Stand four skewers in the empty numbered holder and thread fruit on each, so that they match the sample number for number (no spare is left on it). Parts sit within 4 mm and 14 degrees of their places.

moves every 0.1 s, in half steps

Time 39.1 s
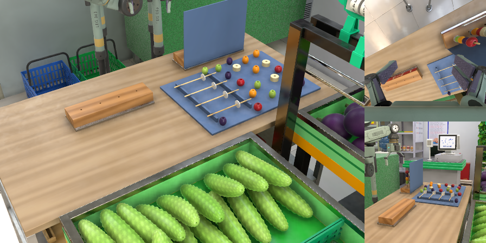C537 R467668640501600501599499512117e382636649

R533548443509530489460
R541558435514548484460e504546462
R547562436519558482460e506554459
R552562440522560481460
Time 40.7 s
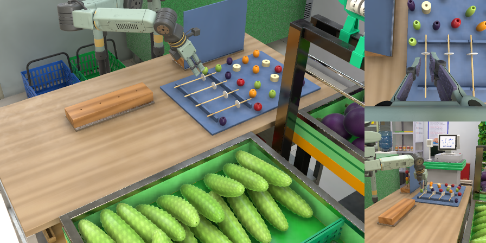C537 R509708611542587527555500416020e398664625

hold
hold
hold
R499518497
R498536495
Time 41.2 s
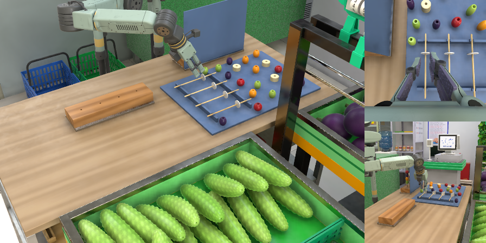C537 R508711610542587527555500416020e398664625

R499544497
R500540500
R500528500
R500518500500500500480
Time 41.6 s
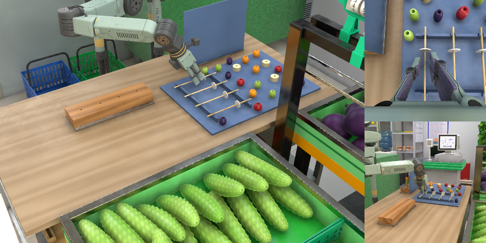C537 R508718610542587527555500416020e398668624

R500512500
R500508500
hold
hold
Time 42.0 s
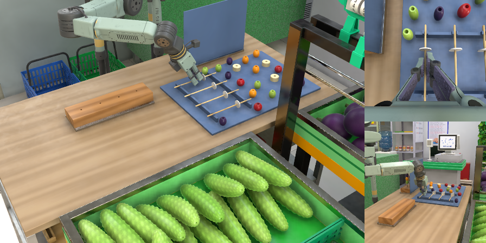C537 R508719610542587527555500416004e398669624

hold
R498474499
R491444496499500502500
R463420481494500508500
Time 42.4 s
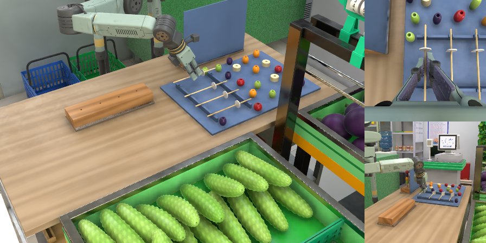C537 R507712609541587527555500416003e397666624

R432414462489500519500
R402432444480500535500
R386462437468500549500e499428526
R378474431463500558500e503452517
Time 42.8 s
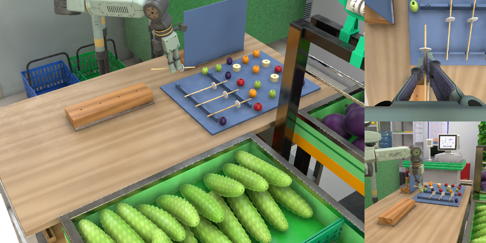C537 R486699598516598510555500416003e395652630

R374476429460500563500e506456516
R376476430460500563500
R376474430457500564500e507450523
R378472431458500562500e502466519
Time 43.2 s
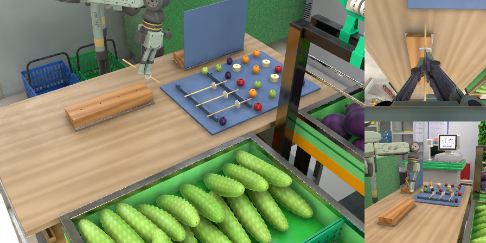C537 R459694583472594482555500416003e396642634

R376474430458500562500e502466521
R377474432460500563500e498470519
R379474433461500561500e491490511
R374480429464500554500e481498513
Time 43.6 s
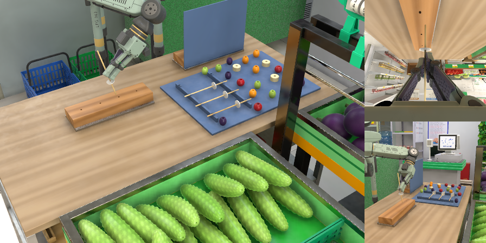C537 R433689569436565459554500416003e395638638

R380488431473498540500e464518512
R402506446484498526500e459530508
R428524460
R464526479
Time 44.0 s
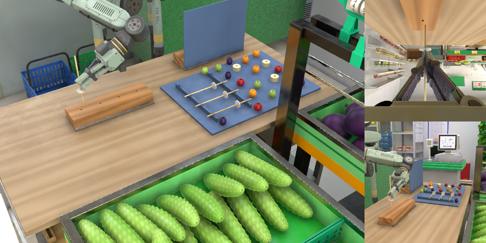C537 R414690559427551454554500416003e388642640

R486518491
hold
hold
hold
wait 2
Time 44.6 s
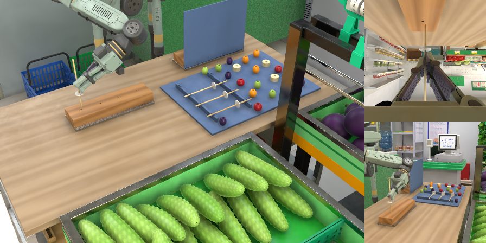C537 R414692558428551453555500416003e387643640

R500500500499500502500
hold
hold
R499502502
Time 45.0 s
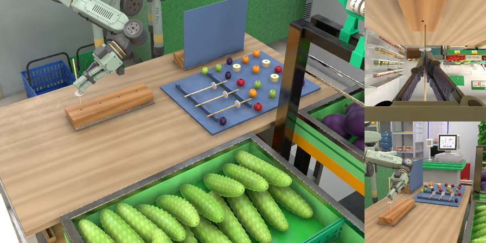C537 R414692558427550453555500416003e387643640

R496504505
R494506508
R494508508
R498510504
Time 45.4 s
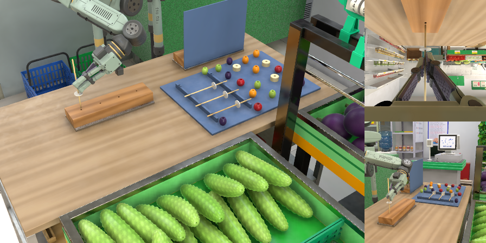C537 R413693560427550453555500416003e386643640

R500512500
R500512500
R500510500
R500510500
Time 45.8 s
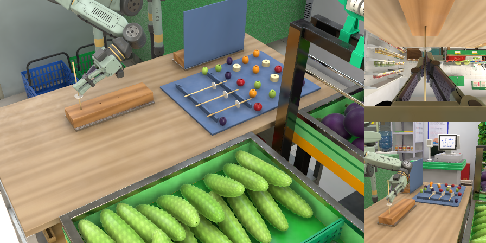C537 R413696560427550453555500416003e386644640

R500512500
R500512500
R500512500
R500512500
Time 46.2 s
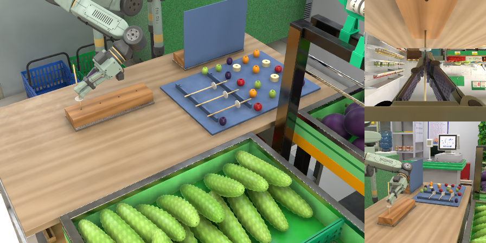C537 R413698560427550453555500416003e386645639

R500512500
R500512500
R500512500
R500512500
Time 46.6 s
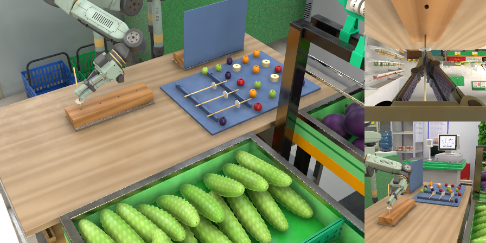C537 R413701560427550453555500416003e386646639

R500512500
R501510498
R500508500
R500502500
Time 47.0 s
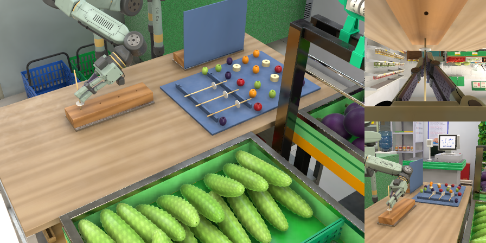C537 R413703560427550453555501416003e386647638

hold
hold
R500500500500500500514
hold
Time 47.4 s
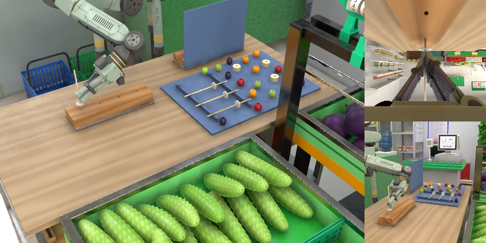C537 R413703560427550453555500416004e386647638

hold
hold
hold
hold
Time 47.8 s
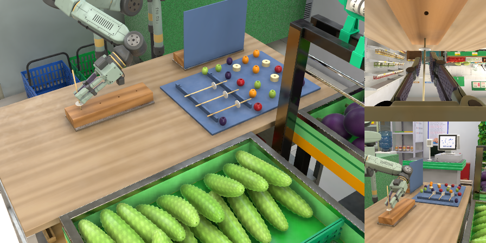C537 R413703560427550453555500416020e386647638

hold
hold
R520486514
R545474527501500498500
R579466543503500493500e526492486
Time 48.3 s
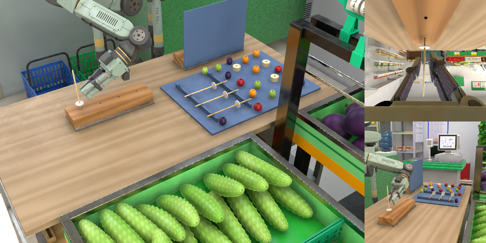C537 R419699564428551453555500416020e388646638

R606470551510500483500
R620488551522500466500
R624506546533502451500
R620518540539502443500e529516476
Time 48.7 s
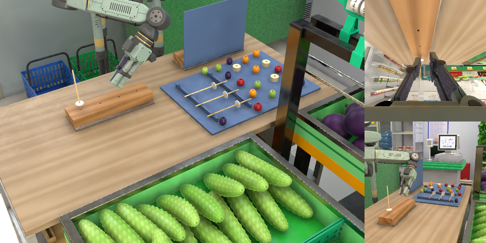C537 R444697574445575464555500416020e394647632

R622522536541500440500e523522478
R622520536541500440500e519540473
R618522536541500440500e517536477
R616522536541500440500e514538480
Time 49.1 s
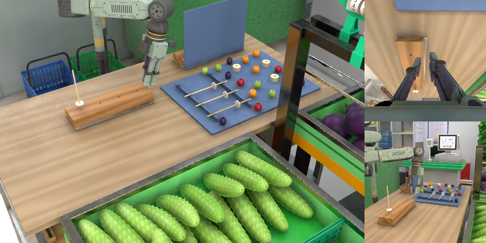C537 R467701580478597486555501416020e399653627

R619518537539500439500
R620518535539500439500
R622518536539500439500
R626518538536502446500
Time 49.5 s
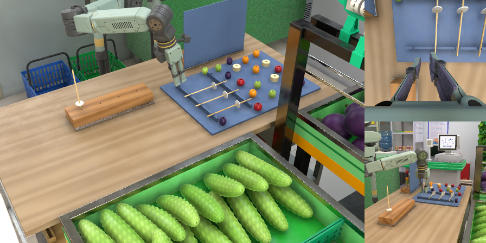C537 R495705589526595517555500416020e402667622

R629518540530502454500
R610516533518500471500
R586514524509500486500
R552508515
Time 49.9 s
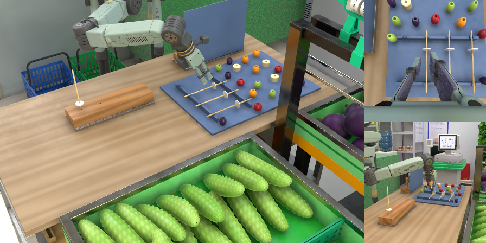C537 R516708595541587528555501416020e412678618

R523504506
hold
hold
hold
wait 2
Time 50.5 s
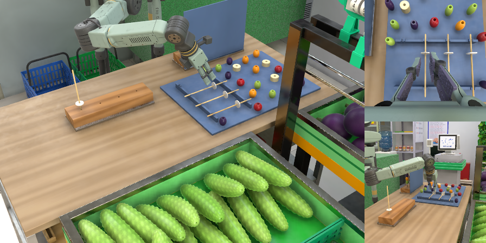C537 R518708596541587527554500416020e414678617

R500520500
R500538500
R500544500
R500538500
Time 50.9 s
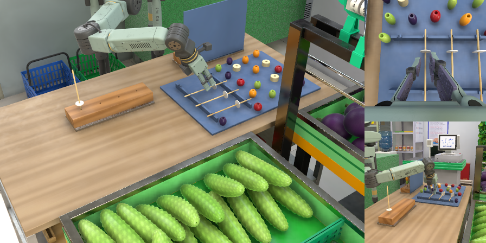C537 R518715596541587528554501416020e413681617

R500528500
R500518500500500500480
R500512500
R500508500
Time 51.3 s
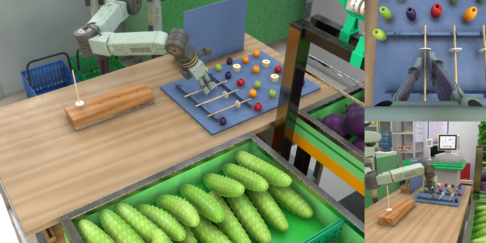C537 R518719596542587528554501416008e413684617

hold
R500502500
hold
hold
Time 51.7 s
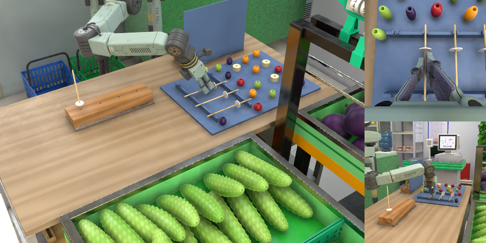C537 R518719596542587528554500416003e413684617

R498474499
R492446498497500501500
R465420490494500508500
R433412478486500520500
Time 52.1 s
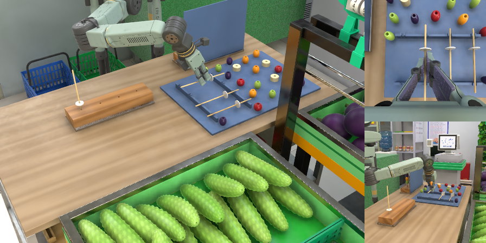C537 R513707594538589524554500416003e412678618

R404432469476500537500
R391460465468500551500
R387474463464500558500
R385474463462500559500
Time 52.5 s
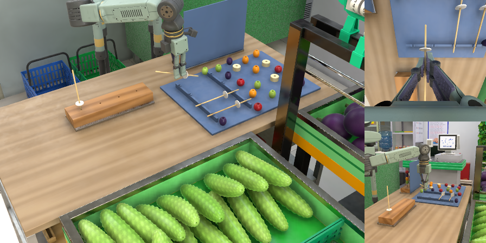C537 R490698587503600502554500416003e408659622

R386474461461500561500
R387476463461500561500
R385476463461500561500
R387474463462500559500
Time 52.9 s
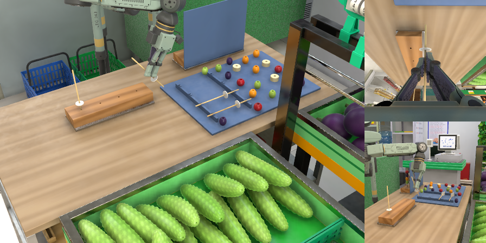C537 R466693579461589475554500416003e406643629

R387474463462500559500
R389476464463500558500
R378478459464500554500e473484521
R378484459471500544500e457504518
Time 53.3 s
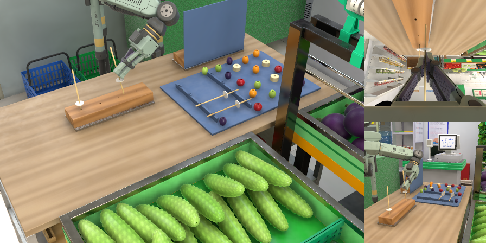C537 R441688571432559456554500416003e403635635

R400508469483500527500e456510515
R430524479
R466524489
R486516496499500502500
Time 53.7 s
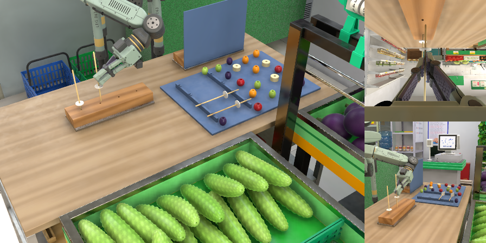C537 R429691568427550453554500416003e396637637

hold
R500502500
hold
hold
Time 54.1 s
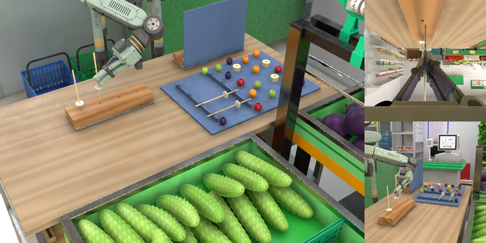C537 R428692568427550453554500416003e396637637

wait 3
R499502502
R497504505
R496506509
R496508509
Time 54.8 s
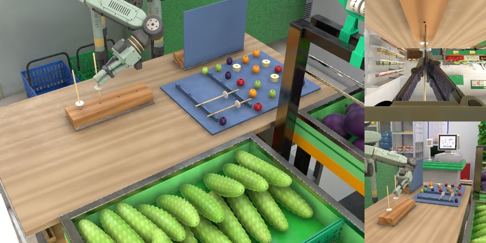C537 R428693569427550453555500416003e395637637

R497510505
R500510500
R500512500
R500512500
